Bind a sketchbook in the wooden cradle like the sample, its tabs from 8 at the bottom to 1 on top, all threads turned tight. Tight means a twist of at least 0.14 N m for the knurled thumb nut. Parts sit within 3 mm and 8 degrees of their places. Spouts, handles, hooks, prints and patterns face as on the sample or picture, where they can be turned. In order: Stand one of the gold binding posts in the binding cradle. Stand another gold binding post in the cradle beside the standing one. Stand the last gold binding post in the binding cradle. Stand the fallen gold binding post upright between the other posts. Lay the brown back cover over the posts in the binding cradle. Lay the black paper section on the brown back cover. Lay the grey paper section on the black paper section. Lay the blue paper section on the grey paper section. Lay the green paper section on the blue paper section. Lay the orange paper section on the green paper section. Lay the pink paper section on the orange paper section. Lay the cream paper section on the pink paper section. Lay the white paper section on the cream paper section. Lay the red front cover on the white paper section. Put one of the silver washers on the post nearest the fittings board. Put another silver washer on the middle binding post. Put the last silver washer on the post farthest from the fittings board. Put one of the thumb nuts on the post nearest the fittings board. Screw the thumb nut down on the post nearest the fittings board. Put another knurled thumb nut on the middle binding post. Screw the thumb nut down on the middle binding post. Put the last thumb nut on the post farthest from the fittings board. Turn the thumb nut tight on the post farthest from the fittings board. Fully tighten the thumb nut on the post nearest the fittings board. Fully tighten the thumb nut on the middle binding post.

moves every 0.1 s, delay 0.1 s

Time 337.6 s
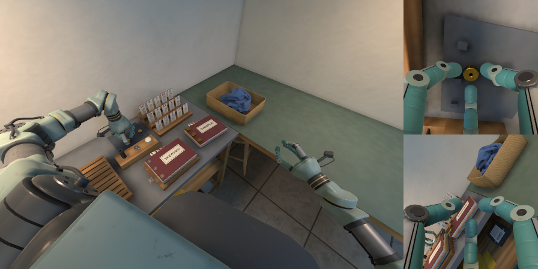C548 R582624348461502592510599502026t500479646i518510646m482511646e616612224 L402652380500600500400500507029t500523647i520489646m480489646e384577313 E528548

hold
hold
hold
Lt500496500i497502500m503502500
Lt500495500i496502500m504502500
Lt500495500m504502500
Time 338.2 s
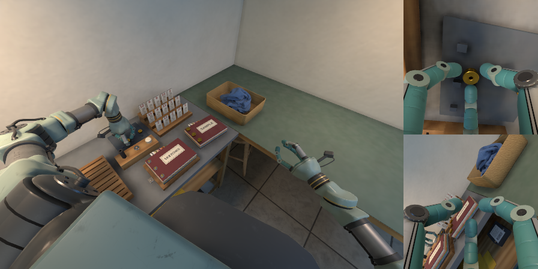C548 R582624348461502592510599502026t500479646i518510646m482511646e616612224 L402653380500600500400500507027t500521647i519489646m481489646e384578313 E528548

Lt500495500i496502500m504502500
Lt500495500i496502500m504502500
Lt500500499i496502500m500501500
Lt500498499i498501499m502502499
Lt500496498i496503497m505503497
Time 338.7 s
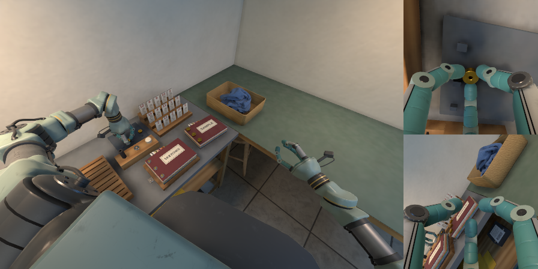C548 R582624348461502592510599502026t500479646i518510646m482511646e616612224 L402653380500600501400500507020t500517647i515491647m484491647e384577313 E528548

Li497502498
L500495499
L500491499
L500487499
L500485498
